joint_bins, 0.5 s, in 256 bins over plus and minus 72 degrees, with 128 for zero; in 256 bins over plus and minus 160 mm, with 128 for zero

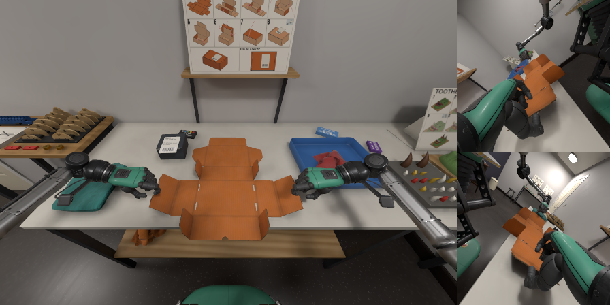R joints 11 47 -5 95 106 -86 -82, 400 -243 68, 0 38 -92, 0 92 38, 20, tips 16 23 106, 17 71 107, 7 44 74, -10 40 66, -21 39 60. L joints 16 58 -17 90 118 -80 -89, 405 264 66, 1 -38 -92, 1 92 -38, 20, tips 17 -22 107, 17 -72 108, 6 -43 74, -10 -41 66, -21 -39 59. Torso joints 276. Base. Head 0 38. Camera 125 0 535, 73 0 -69, 0 -100 0

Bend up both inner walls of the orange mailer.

127 128 129 126 129 127 126 46 128 131 128 128 126 128 128 128 128 128 128 128 128 128 128 128 128 128 126 129 127 126 45 128 125 128 128 130 128 128 128 128 128 128 128 128 128 128 128 128 128 128 128 128
